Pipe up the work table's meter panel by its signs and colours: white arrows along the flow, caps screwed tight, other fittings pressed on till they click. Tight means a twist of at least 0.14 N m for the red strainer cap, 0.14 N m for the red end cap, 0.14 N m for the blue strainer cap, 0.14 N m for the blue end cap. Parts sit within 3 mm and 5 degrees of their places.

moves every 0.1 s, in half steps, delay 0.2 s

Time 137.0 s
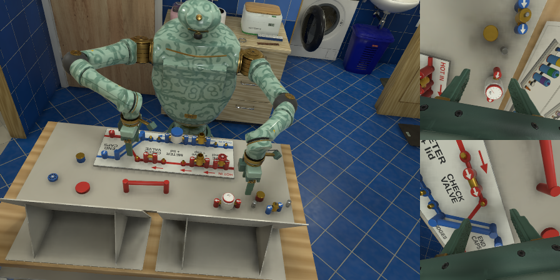C543 R444734479501600500483500402069e392675528 L552736442500600501504501400069e587689505

R393464477500520502500 L464526485
R391464475500520502500 L486514492
R391466475500520502500 L496504498
R395470477500520500500
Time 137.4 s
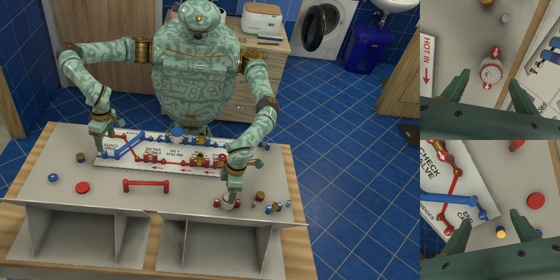C543 R421726473500600500468500405069e385672536 L542742438500600500503500400069e575692503

R405476479500518500500
R429490484500512502500
R456502489500508502500
R480506495
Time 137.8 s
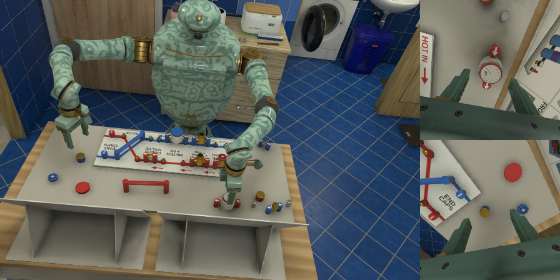C543 R401721469501600500456501410069e383671539 L542742438500600500504500400069e575692503

R494502498
hold
hold
L500510500
L498524500
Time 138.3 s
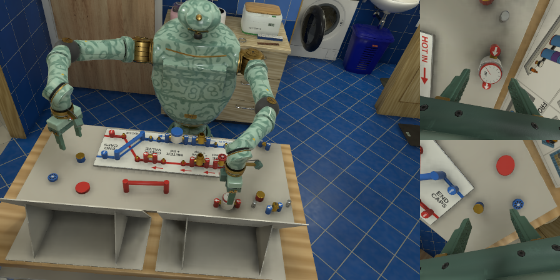C543 R398722469500600500455501411069e383672539 L542742438500600500504500400069e575692503

L498538500
L500546500
L500542500
L500530502
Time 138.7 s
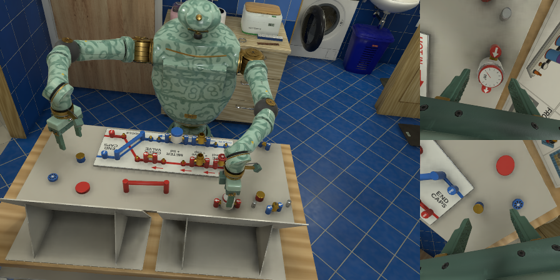C543 R398722468500600500455501411069e383672539 L542748437500600500504500400069e574696503

L500516502
L500506500
L500500500
hold
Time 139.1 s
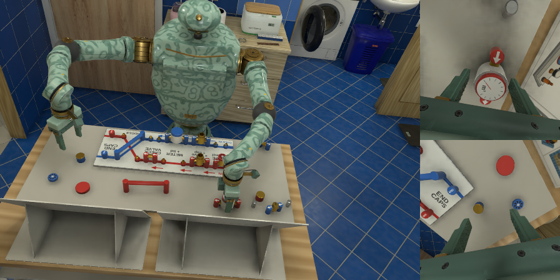C543 R398722468500600500455501411069e383672539 L542754437500600500504500400069e573698503

L502498502500498500468
hold
hold
hold
